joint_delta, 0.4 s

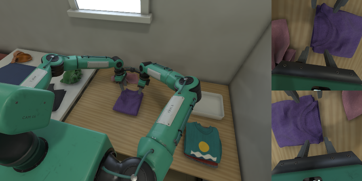R joints 87 20 -111 67 110 -67 -48, 679 -93 60, -14 18 -97, 99 0 -14, 48. L joints 87 13 -111 63 111 -67 -45, 679 37 62, -14 -18 -97, -99 0 15, 48. Torso joints 626. Base. Camera 35 -288 871, 60 22 -77, 28 -96 -5

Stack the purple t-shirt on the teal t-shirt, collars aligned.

R486494493492496515497500 L485495495490495513495500 B500500500
